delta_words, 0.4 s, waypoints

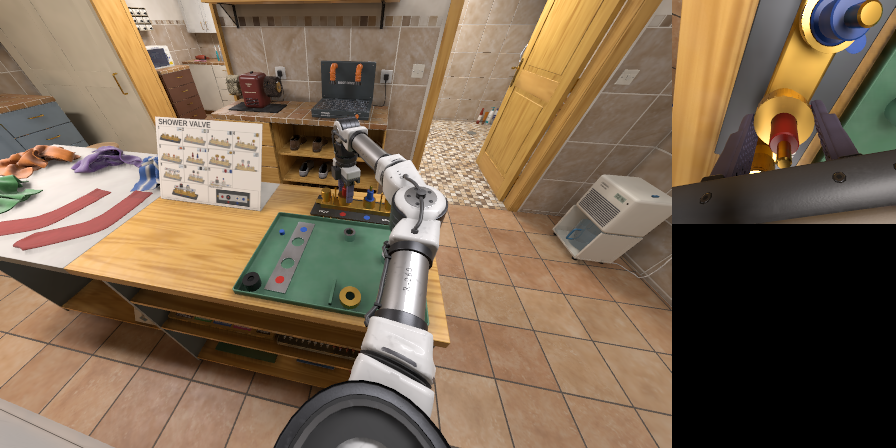R 34 452 659, 1 100 0, 40 0 -91, 52. Base. Camera 1381, 0 67 74, 100 0 0

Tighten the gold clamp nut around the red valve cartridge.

R right 0 tipaway 1 cw 52 tipleft 1 close 10 B500500500
